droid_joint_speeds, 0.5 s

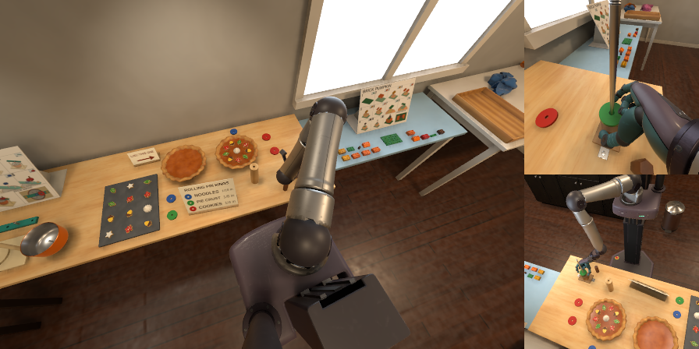R joints 39 80 15 104 30 -58 36, 481 -253 87, 57 -4 -82, -9 -100 -1, 44, tips 15 6 120, 15 87 121, 6 44 74, -10 41 65, -21 40 58. Torso joints 933. Base. Camera 5 126 982, 47 -20 -86, -39 -92 0

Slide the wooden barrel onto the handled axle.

[0.07, -0.18, 0.00, 0.34, -0.14, -0.12, 0.12, 0.54, 0.000, 0.000, 0.000, 0.000, 0.000, 0.000, 0.000, 0.000, 0.000, 0.000, 0.000, 0.000, -0.001, -0.002, 0.002, 0.000, 0.000, 0.000, 0.000]
